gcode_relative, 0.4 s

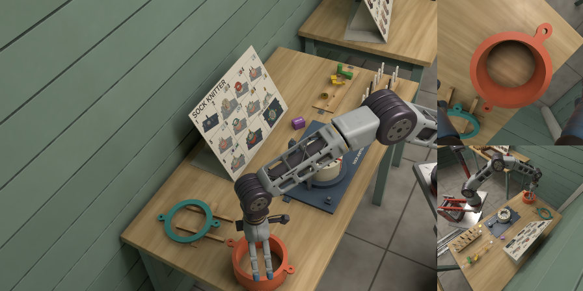R 983 191 117, -1 0 -100, -1 100 0, 126, tips 19 -100 128, 18 102 129, -18 102 129, -18 -101 129. Camera 1029 940 1335, 2 -69 -72, -99 8 -10

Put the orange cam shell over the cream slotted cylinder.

G91 G1 X-2.9 Y2.1 Z-26.2 A0.0 B0.0 C0.0 S126.0
